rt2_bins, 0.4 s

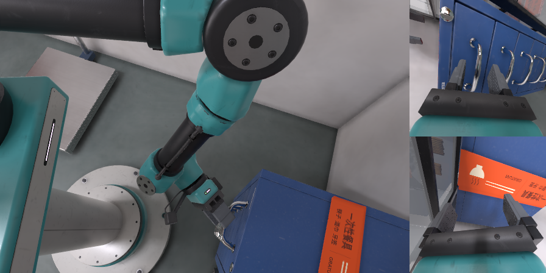R 706 -203 699, 0 0 -100, -7 100 0, 94. L 471 -10 557, 59 -73 -34, -35 15 -93, 46. Camera 430 -31 1189, 1 36 -93, 100 -3 -1

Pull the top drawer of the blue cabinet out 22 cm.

0 128 128 128 128 128 128 0 135 119 124 128 128 128 130
